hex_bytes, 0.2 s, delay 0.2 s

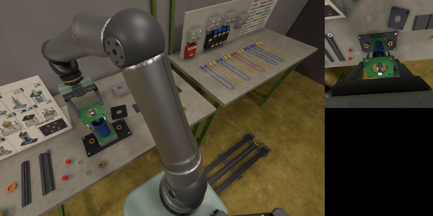R -302 456 370, 14 97 -22, 84 0 54, 89. Base. Camera 679, 0 78 63, 100 0 0

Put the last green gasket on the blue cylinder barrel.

813802868800800800479800800800
